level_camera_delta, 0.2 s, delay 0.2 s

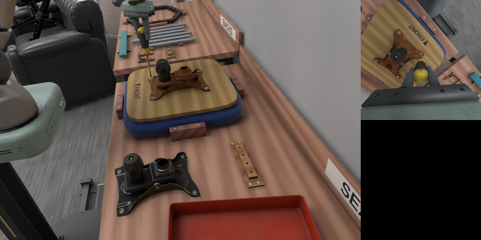R -179 358 1066, 0 100 0, -84 0 54, 31. Base. Camera 624, -7 58 81, 99 11 0

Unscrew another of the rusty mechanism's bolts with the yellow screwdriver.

R500499498500610500491 B500500500
